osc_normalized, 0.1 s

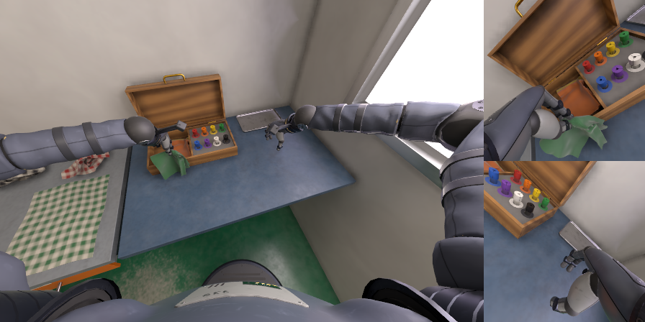R 623 -139 94, 0 0 -100, 90 44 0, 57, tips 15 11 124, 24 83 125, 6 83 125, -10 41 66, -21 39 59. L 553 286 118, 0 0 -100, -95 -32 0, 0, tips 13 -39 125, 24 -49 125, 7 -52 126, -10 -43 56, -22 -42 51. Base. Head 0 52. Camera 126 0 593, 62 0 -78, 0 -100 0

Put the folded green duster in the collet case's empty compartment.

[0.000, 0.000, 0.000, 0.000, 0.000, 0.000, -0.18, 0.000, 0.000, 0.000, 0.000, 0.000, 0.000, 0.000, 0.000, 0.000, 0.000, 0.000, 0.000, 0.000, 0.000, 0.000, 0.050, 0.017, -0.025, 0.000, 0.005, -0.001, 1.00, 0.000, 0.000, 0.000, 0.000, 0.000, 0.000, 0.000, 0.000, 0.000, 0.000, 0.000, 0.000, 0.000, 0.000, 0.000, 0.000, 0.000, 0.000, 0.000, 0.000]
